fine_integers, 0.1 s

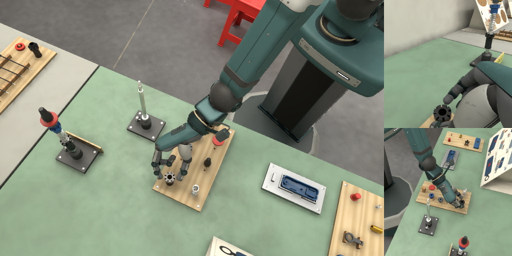R 698 -3 57, 47 47 -74, 71 -71 0, 19, tips 15 23 124, 15 70 125, 6 44 74. Camera 831 161 718, -35 -30 -89, -75 66 7
69768,-252,5687,-24968,-10308,-9603,1904,1482,2303,12399,1497,7037,12504,619,4376,7441

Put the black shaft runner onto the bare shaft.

69681,-339,5260,-24947,-10326,-9623,1904,1464,2283,12401,1472,7052,12499,613,4374,7449
